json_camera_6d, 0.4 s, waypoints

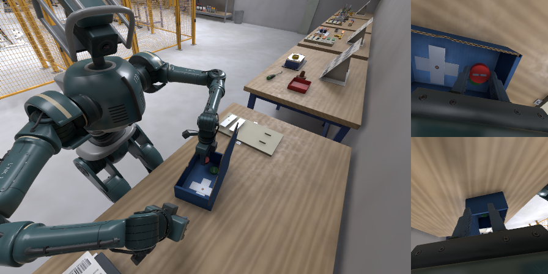R -85 245 567, 19 29 94, -92 -27 27, 34. L -2 98 830, -4 73 68, 38 -62 69, 38. Base. Camera 697, 5 -74 -67
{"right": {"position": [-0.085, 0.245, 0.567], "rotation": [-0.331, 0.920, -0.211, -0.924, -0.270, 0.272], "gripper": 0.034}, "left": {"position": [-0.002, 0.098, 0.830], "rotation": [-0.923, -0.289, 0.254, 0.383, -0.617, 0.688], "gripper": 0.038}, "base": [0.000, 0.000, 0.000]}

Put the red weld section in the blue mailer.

{"right": {"position": [-0.085, 0.245, 0.567], "rotation": [-0.331, 0.920, -0.211, -0.924, -0.270, 0.272], "gripper": 0.034}, "left": {"position": [-0.004, 0.134, 0.864], "rotation": [-0.923, -0.287, 0.258, 0.384, -0.613, 0.691], "gripper": 0.001}, "base": [0.000, 0.000, 0.000]}
